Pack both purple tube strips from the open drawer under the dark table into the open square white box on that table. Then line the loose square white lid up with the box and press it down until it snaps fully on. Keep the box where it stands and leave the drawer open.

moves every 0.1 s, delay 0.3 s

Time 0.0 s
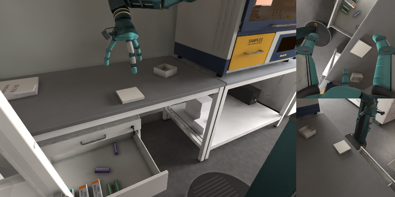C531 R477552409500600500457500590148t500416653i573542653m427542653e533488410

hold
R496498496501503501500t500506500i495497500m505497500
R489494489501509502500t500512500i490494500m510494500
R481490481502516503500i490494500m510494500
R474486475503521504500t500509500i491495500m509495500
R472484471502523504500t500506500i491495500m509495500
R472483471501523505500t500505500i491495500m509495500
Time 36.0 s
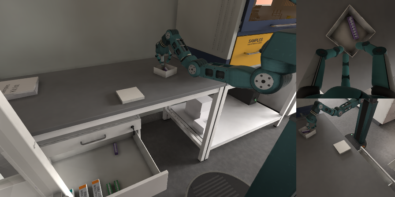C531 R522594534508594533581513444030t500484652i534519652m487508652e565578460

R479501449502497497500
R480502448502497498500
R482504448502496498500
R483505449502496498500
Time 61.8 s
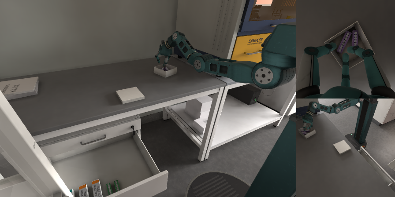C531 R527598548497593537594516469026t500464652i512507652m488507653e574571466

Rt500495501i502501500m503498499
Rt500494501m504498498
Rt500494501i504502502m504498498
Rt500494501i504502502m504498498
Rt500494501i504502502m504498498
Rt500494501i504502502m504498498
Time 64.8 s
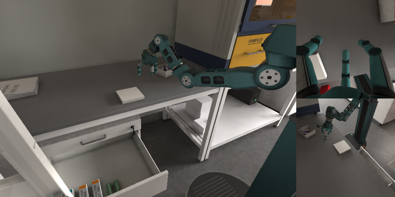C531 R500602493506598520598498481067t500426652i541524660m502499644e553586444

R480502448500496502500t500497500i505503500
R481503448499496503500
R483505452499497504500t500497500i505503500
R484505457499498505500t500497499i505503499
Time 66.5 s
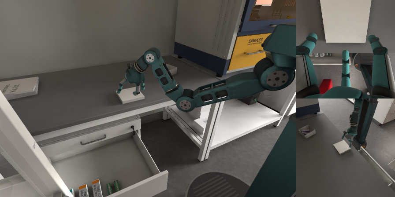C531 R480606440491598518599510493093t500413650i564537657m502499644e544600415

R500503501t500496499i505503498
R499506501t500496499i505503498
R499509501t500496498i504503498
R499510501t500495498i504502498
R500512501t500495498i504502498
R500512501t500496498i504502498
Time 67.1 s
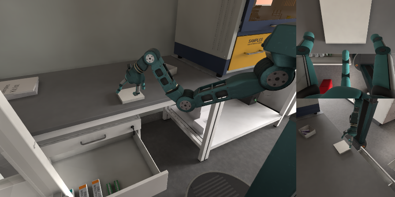C531 R480607440491598518599510493101t500407649i570540655m502499644e545601415

R500512501t500495497i504502498
R500511501t500495497i504502498
R500510501i504502498
R500508501i503502498
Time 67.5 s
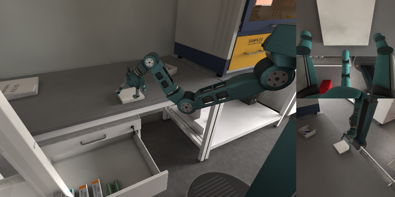C531 R479611441491598518599510493108t500401646i574543653m502499644e546603414

R499508501i503502498
R499507502t500501501i503502498
R499505503i503502498
R499503503i503502498
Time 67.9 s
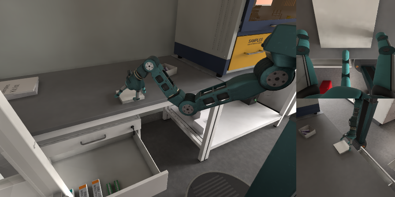C531 R479616441491598518599510493114t500396643i578545651m502499644e548606414

R499501503t500501500i503502498
R499500503t500500499
Rt500501500
hold
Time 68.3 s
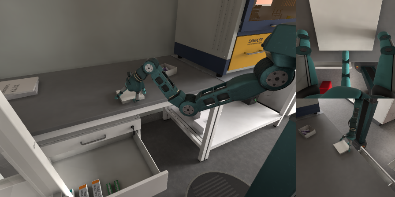C531 R479618442491598518599510493116t500397644i581547649m502499644e549607414

R499500500
hold
R500500500
hold
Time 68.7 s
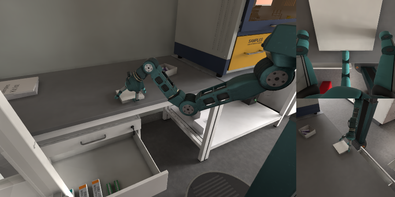C531 R479618443491598518599510493117t500398644i583548647m502499644e549606415

Rt500510505i495497502m501499498
Ri495497503
Rt500510505i495497503
Rt500508503i495497502
Rt500507502i497498501
Rt500506502
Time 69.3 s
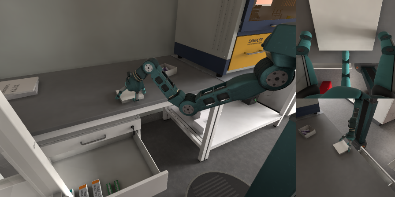C531 R478618443491598518599510493110t500405648i580546649m503498643e549606415

Rt500506501i497498500
Rt500505501i497498501
Rt500505501i496498501
Ri493496503
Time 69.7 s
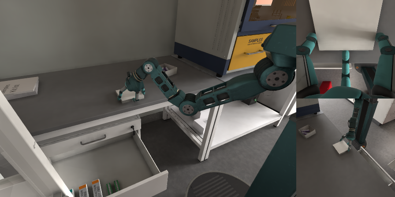C531 R478618443491598518599510493102t500414651i576544651m504498642e549606415

Rt500504502
Rt500503502
Rt500504503
R500498500t500504502
R500490500
R502480503
R509475514
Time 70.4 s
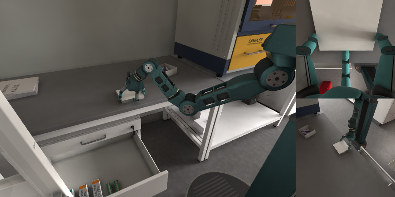C531 R479618443491598518599510493099t500416652i574543651m503498642e549606415

R517476526501500500500
R523481538500500497500
R526485544499500494500
R528488546498499491500
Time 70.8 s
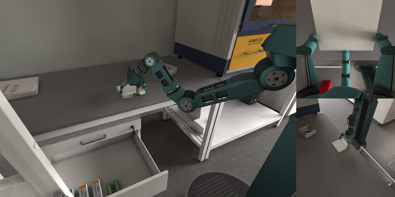C531 R481610446491598518599510493099t500416652i574543651m503498642e547603417

R529489545497498491500
R530490544498497493500
R532492544499496496500
R532494544500495499500
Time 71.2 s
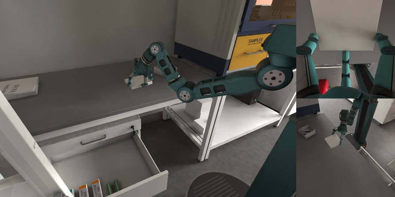C531 R492604464500599516600501494099t500416652i574543651m503498642e548597429

R532494544501495502500
R533493543503495504500
R534492543504494505500
R535491542503494504500
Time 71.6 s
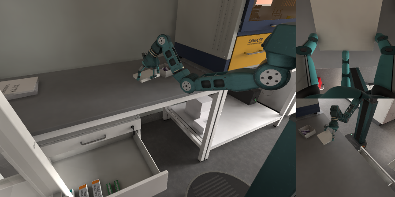C531 R505601483503599515600497500099t500416652i574543651m503498642e554591442

R535490541503495504500
R536490540502495504500
R538491539501494503500
R539493537500495503500
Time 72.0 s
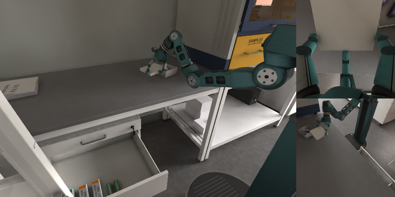C531 R519597501496598519600503508099t500416652i574543651m503498642e565590454

R540497535500495504500
R538500532499496505500
R535502528498497505500
R530503522498498504500
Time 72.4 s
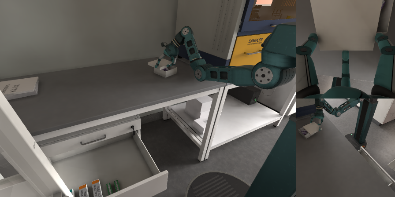C531 R534594517489597520598508516099t500416652i574543651m503498642e577585464

R525505517498499504500
R518504512499499503500
R512503508499499502500
R507501504500500501500
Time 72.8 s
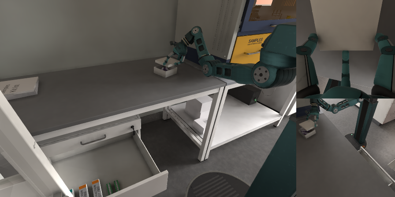C531 R548595528482597517597515520099t500416652i574543651m503498642e590581470

R503501502500500501500
hold
hold
hold
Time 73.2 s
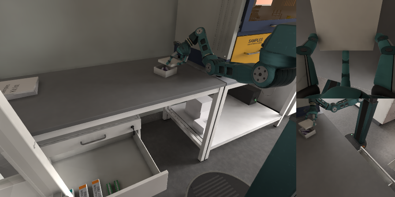C531 R552596531479596515596518520099t500416652i574543651m503498642e595579472

R495503503
R489506506
R485509508500500501500
R485510508
R489511506501500501500
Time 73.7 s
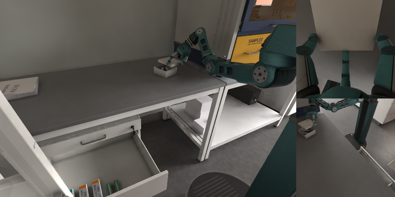C531 R552597532478596515596518521099t500416652i574543651m503498642e595579472

R493511504
R497511502
R498510501
R499508500
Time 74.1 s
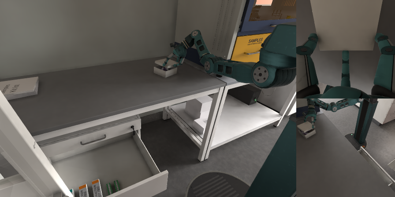C531 R546601535477596515596519521099t500416652i574543651m503498642e592577472

R500505499
R499502500
R498501500
R496500500
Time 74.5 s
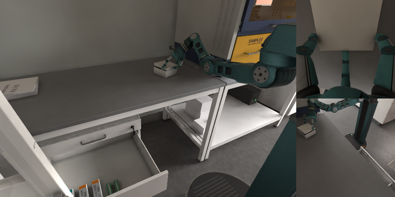C531 R545605535477596516596519521099t500416652i574543651m503498642e592579471

R495500500
R496500500500500499500
R498500500500500497500
R498501500500500496500
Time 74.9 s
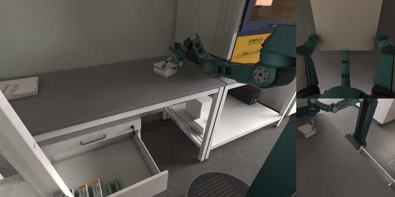C531 R544606535477596516596520521099t500416652i574543651m503498642e591579471

R498501500500500495500
R498501500500500496500
R499501500500500497500
R500502500499500498500
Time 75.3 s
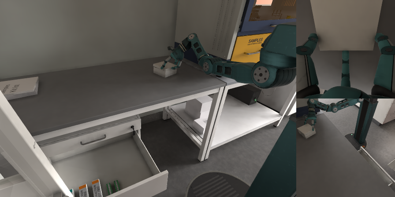C531 R543606535480597516596516521099t500416652i574543651m503498642e590577471

R501503500
R500503500
R500504500
hold
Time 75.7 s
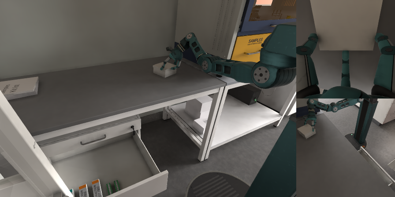C531 R543607535485598515597512521099t500416652i574543651m503498642e588575471

hold
hold
Rt500493497i507504496m497502503
Rt500490495
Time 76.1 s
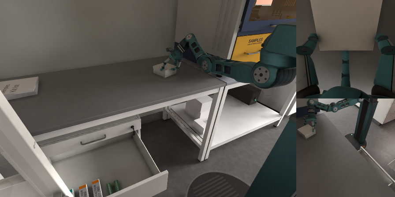C531 R543608535485598515597512521099t500416652i574543651m503498642e588575471

Rt500490495i507504496
Rt500493497i506504497m498501503
Rt500498499i502501499m498501502
Rm498501502
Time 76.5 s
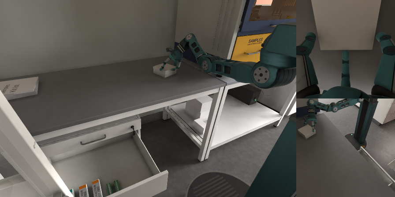C531 R543608535485598515597512521106t500409649i579546648m501499645e588575471

Rt500499500i501500500m498501502
Rt500500501i500500501
hold
Rt500498499i501500500
Rt500496498
hold
R500499500
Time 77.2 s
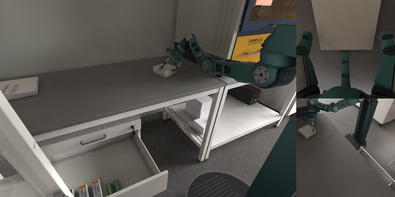C531 R543608535485598515597512521112t500405648i582548647m498501648e588575471

R501493499t500497499
R502486498t500497499
R501482499t500498499
R500484500
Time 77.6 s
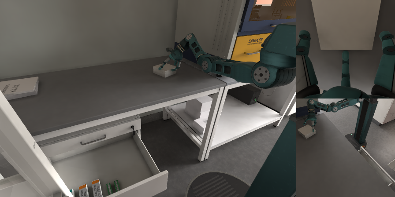C531 R543608535485598515597512521115t500401646i583548647m498501648e588575471

R500490500t500499499
Rt500501500
Rt500501500
Rt500501500
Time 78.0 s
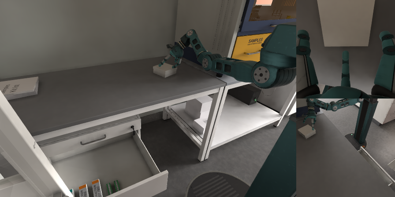C531 R543601535485598515597512521117t500398645i583548647m498501648e588572472

Rt500511506i494496504m503499498
Rt500509505i493496504
Rt500510505i493496504
Rt500506502i493496503m501499498
Rt500505502i493496503
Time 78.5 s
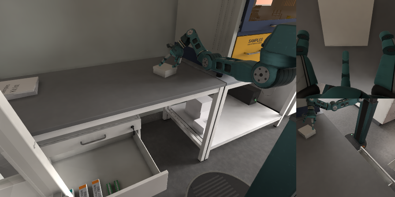C531 R543601535485598515597512521115t500401646i583548647m498501648e588571472

Rt500505502i494496503
Rt500506502i495497502
Ri496498501
Rt500504501
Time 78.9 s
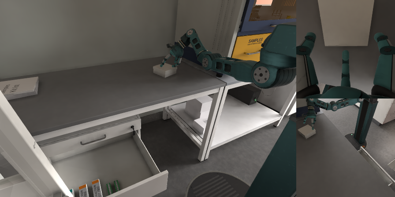C531 R543601535485598515597512521100t500412651i574543652m501500646e588572472

Rt500505501i498499500
Ri497498500
Rt500504500
Rt500504500i497498500
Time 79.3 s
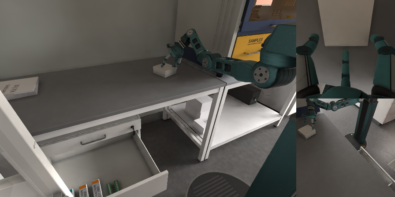C531 R543601535485598515597512521091t500418653i568539654m501500645e588572472

Rt500505500i497498500
R497501502501503500500t500506500i497498500
R495501504501506500500t500506500i496498500
R492501506501509500500t500506500i496498500
R491501508501511500500t500507500
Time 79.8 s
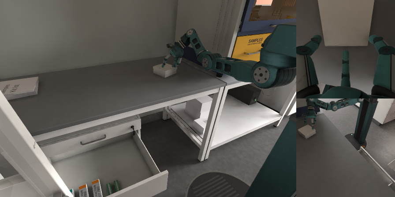C531 R543601535485598515597512521083t500425653i564537654m501500645e588572472

R489502509502513501500t500506500i497498500
R488502510502514501500t500506500i497498500
R488502510502514501500t500506499i497498500
R489501510502514500500t500505499i497498500
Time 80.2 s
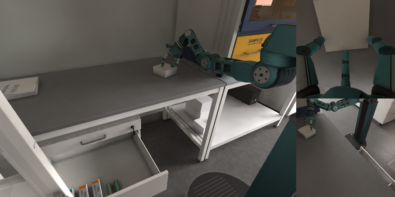C531 R540602537487598518599511509075t500432653i560534654m501500645e586572471

R490502508502513500500t500504499i497498500
R490501507501511500500
R492501507501510501500i498499500
R493501507501508501500i498499499
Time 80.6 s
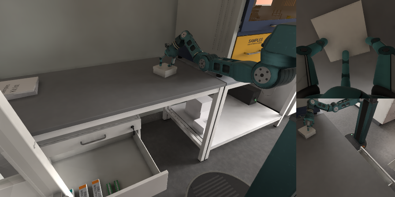C531 R536602542490597522599512489067t500440653i557533654m501500645e582572470

R494502505501507500500
R495501504501506500500i498499499
R497504502i497498499
R499507501
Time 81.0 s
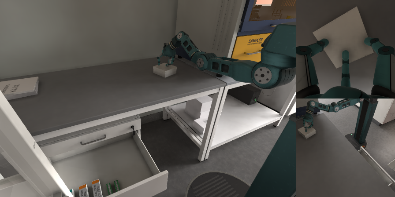C531 R532603545493597524596513475064t500442652i554531654m501500645e579570469

R500509500
R500508500
R500508500
R500510500i499500501
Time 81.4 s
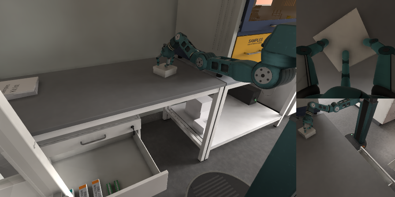C531 R531605546495597525594513470061t500442652i551529652m501500645e578570468

R500513500m500500501
R500514500
hold
Rm498501502
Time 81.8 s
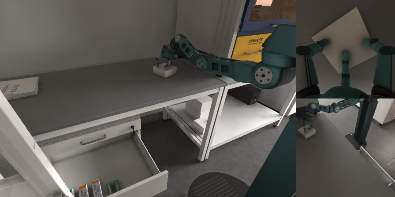C531 R531606546494596527594514470062t500442652i551529652m501500645e578571468

hold
Rt500500501m496502503
R501512500
R501501500i499500500m499501501
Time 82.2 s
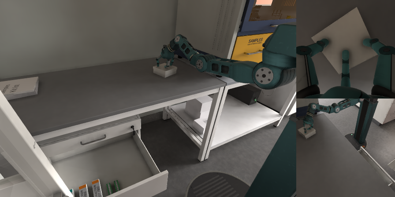C531 R531606546495596528594514470063t500442652i551529652m502499645e577572468

R501489499t500499500i501500500m499500500
R504474494t500498499i502501500
R507462487t500495499i505503500m489506503
R510463482t500490499i509505500m476514505
R509469482t500486500i512507500m468518506
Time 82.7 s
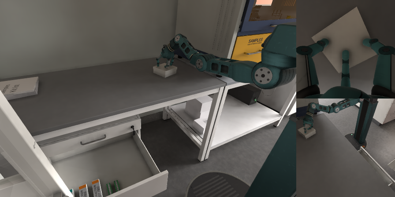C531 R531605546495596526595513470062t500442653i550529652m501500646e578571468

R508476485t500483500i515508500m464521505
R507480488t500485501i514508500m462522503
R506485490t500491501m462522501
R504489492t500494500m469518500
